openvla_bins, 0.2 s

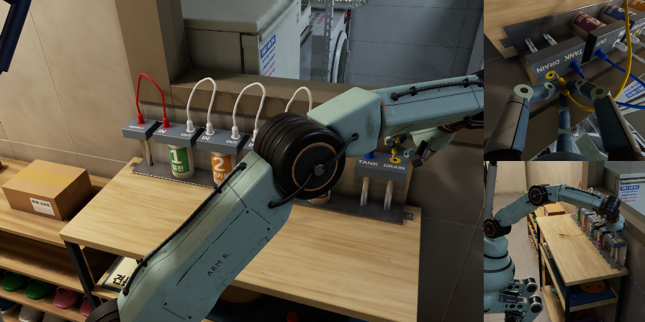R 340 -37 924, -23 28 93, -45 -88 15, 10, tips 0 -14 144, 11 6 146, -12 7 146. Base. Camera 718, -5 -82 -57

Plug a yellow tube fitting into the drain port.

131 126 134 130 141 135 13 128 128 128 128 128 128 128 128 128 128 128 128
